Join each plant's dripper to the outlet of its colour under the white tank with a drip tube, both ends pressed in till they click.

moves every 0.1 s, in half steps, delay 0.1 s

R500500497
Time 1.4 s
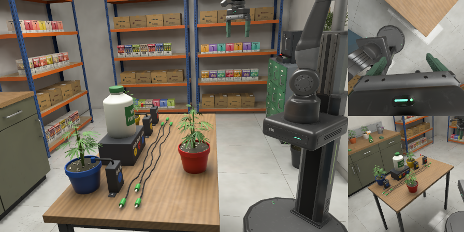C519 R576520583500600500445500583110e648460525

B504502500
B514505500
B528511501
B541516501
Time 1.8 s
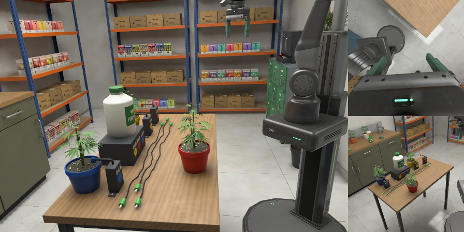C519 R574520580500600500445500583110e647460523

B549519501
B554520501
B554521501
B551520501
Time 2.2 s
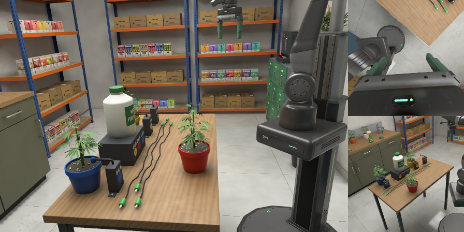C519 R560520560500600500444500583110e634460505

B544517501
B534513500
B521508500
B508503500
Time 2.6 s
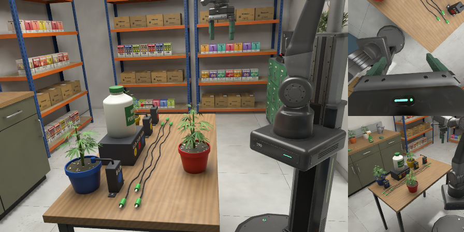C519 R548520544500600500444500583110e622460488

hold
hold
hold
hold
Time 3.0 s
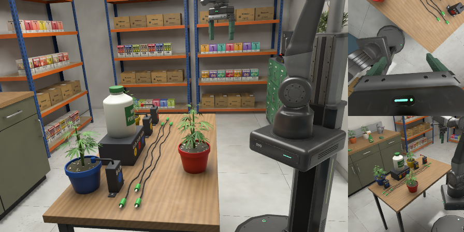C519 R549520544500600500444500583110e621460486

hold
hold
hold
R501504499
R500518497e500518500
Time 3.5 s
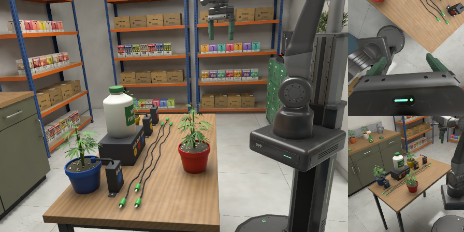C519 R549520544500600500444500583110e621460486

R499536499e500536500
R499548499e500544500
R501550499e500542500
R501544499e500540500
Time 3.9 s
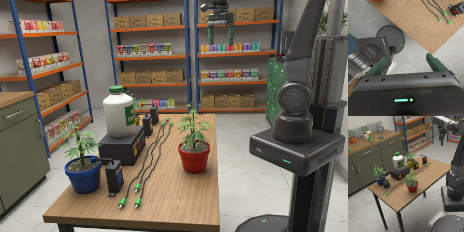C519 R548528544500600500444500583110e620466486

R501536499e500540500
R499522499e500538500
hold
hold
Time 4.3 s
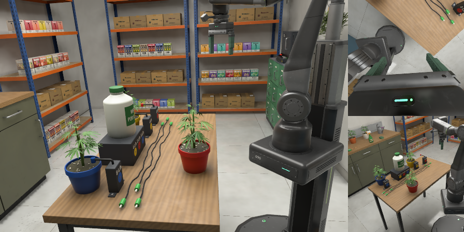C519 R548536544500600500444500583110e621475486

R501500499
hold
hold
R463520495497516511460
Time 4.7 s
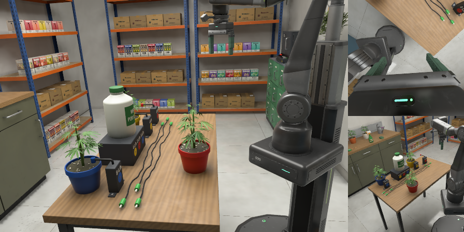C519 R549536544500600500444500583110e621476486

R424540490493532525460
R400552490491540532460
R390556488489546536460
R386558489489548539460
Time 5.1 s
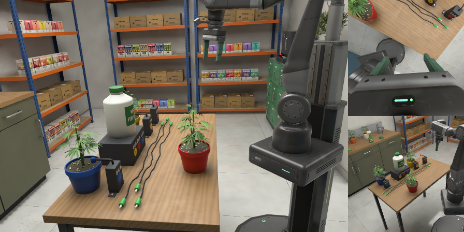C519 R535543543485599497462497592085e617475488

R390556491491546538460
R405546493491540532460
R428536494493532525478
R459520496496518517500
